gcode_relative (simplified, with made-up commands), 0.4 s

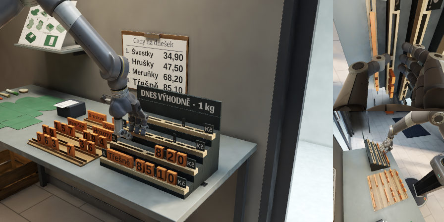R 586 -314 1006, 24 6 -97, 94 23 25, 20, tips 0 -7 173, 30 39 178, 0 36 178, -30 37 178. Camera -56 -1275 1517, 61 71 -34, 76 -65 0

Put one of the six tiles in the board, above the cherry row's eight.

G91 G1 X-34.6 Y88.2 Z0.0 A-0.7 B1.5 C-0.1 S20.3
